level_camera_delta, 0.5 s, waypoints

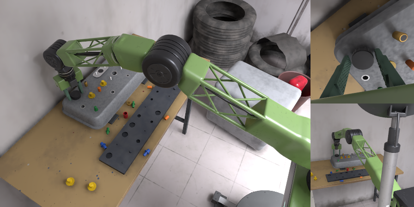R -372 837 733, 0 100 0, 72 0 69, 54. Camera 933, 0 77 63, 100 0 0

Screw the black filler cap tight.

R500499498500407500500
